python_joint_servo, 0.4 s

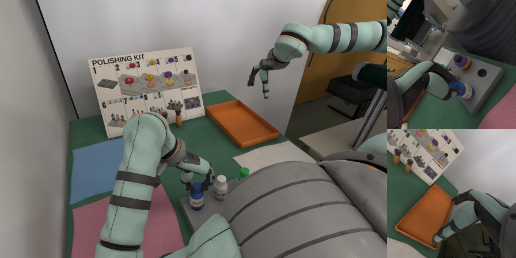R joints 96 45 -77 96 -146 90 -130, 576 -61 210, 0 0 -100, 100 0 0, 81, tips 13 -10 103, 18 89 104, 3 90 105. L joints 14 39 4 128 133 -132 -4, 327 232 103, 3 -2 -100, 12 99 -1, 13, tips 14 -25 104, 17 -50 104, 3 -53 104. Torso joints 241. Base. Camera -11 349 532, 78 -25 -58, -30 -95 0
right.servo_j([1.672, 0.785, -1.348, 1.673, -2.557, 1.566, -2.268])
right.gripper.move(0.081)
right.move_thumb(0.013, -0.010, 0.103)
right.move_index(0.018, 0.089, 0.104)
right.move_middle(0.003, 0.090, 0.105)
left.servo_j([0.244, 0.684, 0.068, 2.226, 2.329, -2.311, -0.075])
left.gripper.move(0.013)
left.move_thumb(0.014, -0.025, 0.104)
left.move_index(0.017, -0.050, 0.104)
left.move_middle(0.003, -0.053, 0.104)
torso.move(0.241)
base.move(0.000, 0.000, 0.000)

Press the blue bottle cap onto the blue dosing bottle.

left.servo_j([0.236, 0.677, 0.067, 2.225, 2.320, -2.313, -0.083])
left.gripper.move(0.001)
left.move_thumb(0.016, -0.049, 0.094)
left.move_index(0.017, -0.038, 0.099)
left.move_middle(0.004, -0.044, 0.101)
